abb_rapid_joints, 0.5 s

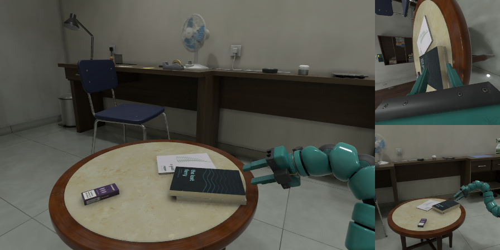R joints 32 13 -10 29 42 -39 40, 717 -196 516, 64 58 -51, -15 -56 -82, 44. Torso joints 106. Camera 220 160 852, 91 -28 -30, -28 -96 3
MoveAbsJ [32.0,13.3,-10.2,28.9,42.0,-39.5,40.2], vmax, fine, tool0;
g_MoveTo 43.6;
Set_torso [106.4];

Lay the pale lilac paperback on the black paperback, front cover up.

MoveAbsJ [32.2,13.5,-10.3,28.7,42.0,-39.4,40.4], vmax, fine, tool0;
g_MoveTo 36.6;
